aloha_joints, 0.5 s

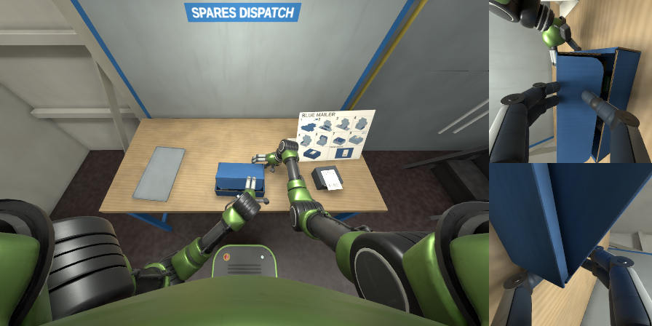R joints -1 20 68 18 -86 -84, 605 -63 854, 10 84 -53, 5 52 85, 25, tips 0 -22 145, 12 19 146, -12 21 147. L joints -51 -12 121 -14 -93 39, 428 -32 955, 87 -13 -48, -47 7 -88, 32, tips 0 26 146, 12 -23 144, -12 -23 144. Torso joints 677. Base. Head 0 58. Camera 99 0 1669, 53 0 -85, 0 -100 0
[-0.881, -0.206, 2.120, -0.245, -1.626, 0.686, 0.25, 0.000, 0.026, 0.146, 0.012, -0.023, 0.144, -0.012, -0.023, 0.144, -0.014, 0.355, 1.183, 0.315, -1.492, -1.460, 0.20, 0.000, -0.022, 0.145, 0.012, 0.019, 0.146, -0.012, 0.021, 0.147, 0.677, 0.000, 0.000, 0.000, 0.001, 1.011]

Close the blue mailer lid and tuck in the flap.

[-0.813, -0.144, 2.025, -0.134, -1.720, 0.640, 0.21, 0.000, 0.019, 0.143, 0.012, -0.021, 0.145, -0.012, -0.022, 0.145, -0.014, 0.347, 1.189, 0.317, -1.502, -1.472, 0.22, 0.000, -0.022, 0.145, 0.012, 0.024, 0.147, -0.012, 0.021, 0.147, 0.676, 0.000, 0.000, 0.000, 0.002, 1.012]
